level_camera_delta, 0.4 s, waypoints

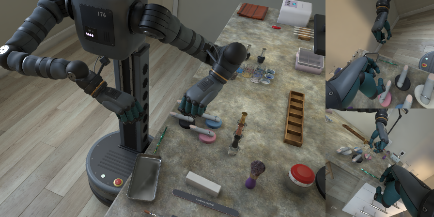R -70 575 603, 30 95 -6, 87 -30 -38, 7, tips 18 32 106, 18 62 108, 7 44 74, -10 41 66, -22 39 60. L 115 551 620, -4 100 1, 83 2 55, 6, tips 17 -32 106, 18 -63 108, 6 -43 75, -10 -40 66, -22 -39 60. Camera 639, 3 65 76, 100 -4 0

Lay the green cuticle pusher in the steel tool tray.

R435484502490506492499t500500500i500500500m500500500r500500499l500500500 L483505487498526497500t500499499i500500500m501500500r500500500l500500500
